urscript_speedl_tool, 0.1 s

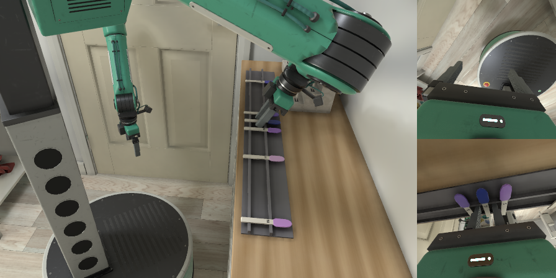R 156 551 790, -46 88 5, -10 1 -100, 27. L -308 886 1077, 0 100 0, 47 0 -88, 110. Camera 1412, 1 62 78, 100 -1 0

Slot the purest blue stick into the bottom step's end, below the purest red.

speedl(in_tool([0.003, -0.003, 0.000, 0.00, 0.00, 0.00]), a=5) # right
rq_move(237) # right
speedl(in_tool([0.000, 0.000, 0.000, 0.00, 0.00, 0.00]), a=5) # left
rq_move(0) # left
